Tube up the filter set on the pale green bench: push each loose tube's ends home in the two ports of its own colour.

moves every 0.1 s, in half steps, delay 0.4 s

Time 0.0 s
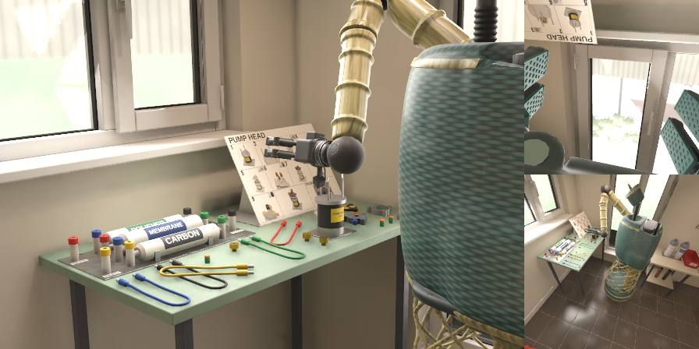C511 R512564665444507582419475447112e573464682

hold
R500496500
R500482500e500482500
R500466498e498466500
R500454498e502456500
R500450498e508454501
R500454500e506456501
R500458500e502460500
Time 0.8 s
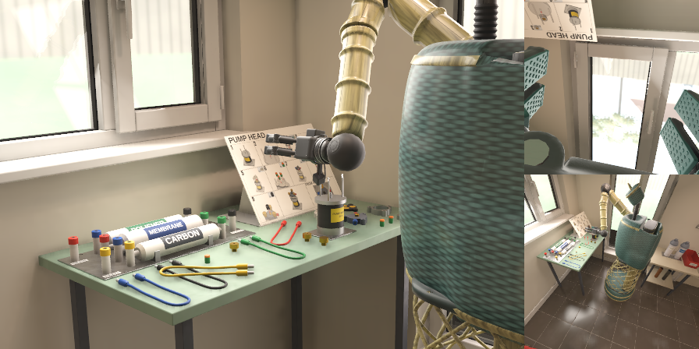C511 R512561665444507582419475447112e574462682

R500464500e498462500
R500462500e498462500
R500460500e498460500
R500466500e494464499
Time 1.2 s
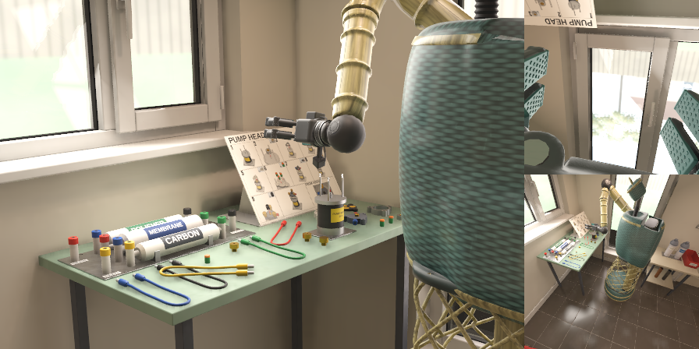C511 R512551665444507582419475447112e575452682

R500480500e488476500
Re492492499
hold
hold
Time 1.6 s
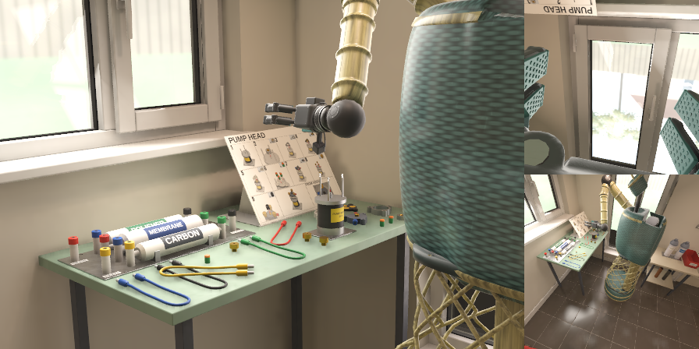C511 R512542665444507582419475447112e575443682

hold
hold
B500500501
B500500505
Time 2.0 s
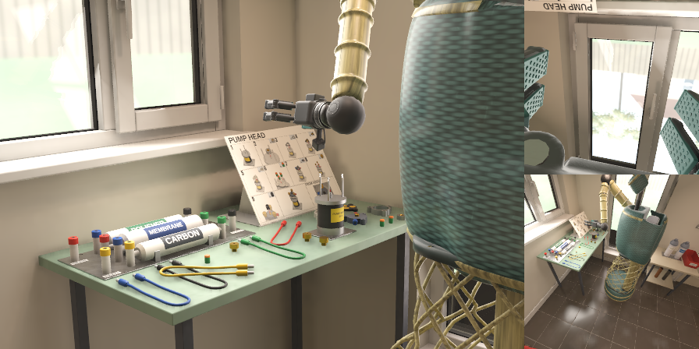C511 R512541665444507582419475447112e573441682

B500500510
B500500516
B500500522
R500500498 B500500527
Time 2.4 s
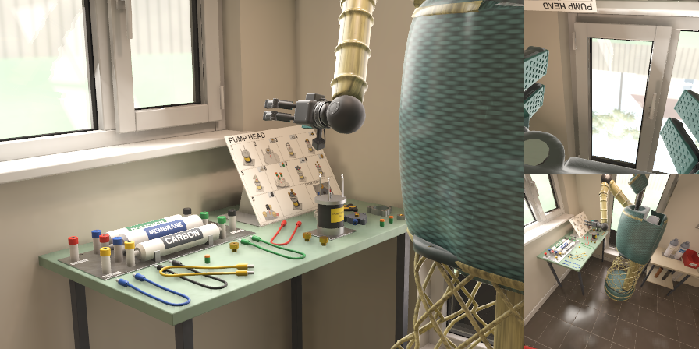C511 R511541664444507582419475447112e573440682

B500500532
B500500537
R498500498 B500500542
B500500546
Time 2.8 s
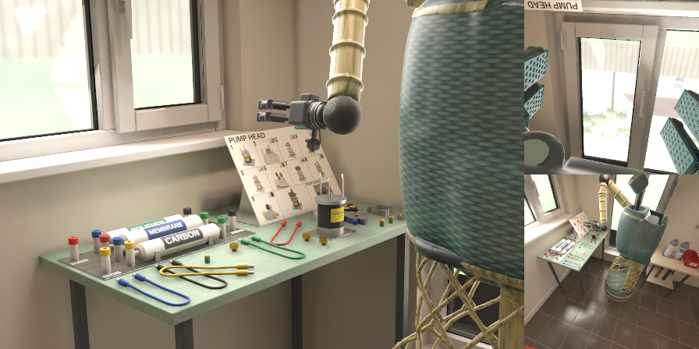C511 R506541659439507579422475442112e568440680

B500500551
B500500556
B500500559
B500500563
